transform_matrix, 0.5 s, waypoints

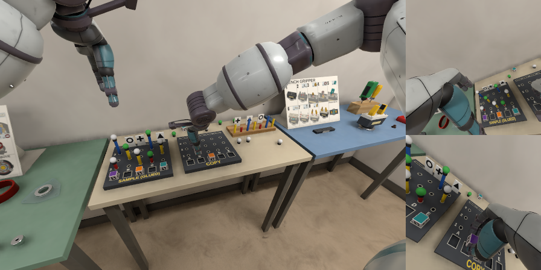R 715 -297 909, -12 -7 -99, 95 -29 -10, 22, tips 21 36 153, 34 78 155, 9 80 154. L 717 -41 1208, 0 0 -100, -100 0 0, 119, tips 22 14 152, 30 -130 154, 6 -130 154. Base. Camera 229 -45 1351, 71 -42 -56, -50 -86 0
right matrix: 0.277 0.953 -0.122 0.715 0.956 -0.286 -0.066 -0.297 -0.097 -0.098 -0.990 0.909; gripper: 0.022; thumb: 0.021 0.036 0.153; index: 0.034 0.078 0.155; middle: 0.009 0.080 0.154
left matrix: 0.000 -1.000 -0.004 0.717 -1.000 0.000 0.004 -0.041 -0.004 0.004 -1.000 1.208; gripper: 0.119; thumb: 0.022 0.014 0.152; index: 0.030 -0.130 0.154; middle: 0.006 -0.130 0.154
base: 0.000 0.000 0.000

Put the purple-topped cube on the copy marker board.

right matrix: 0.242 0.961 -0.131 0.716 0.965 -0.253 -0.073 -0.264 -0.103 -0.109 -0.989 0.880; gripper: 0.008; thumb: 0.022 0.048 0.151; index: 0.033 0.071 0.153; middle: 0.008 0.076 0.152
left matrix: 0.000 -1.000 -0.004 0.717 -1.000 0.000 0.002 -0.041 -0.002 0.004 -1.000 1.208
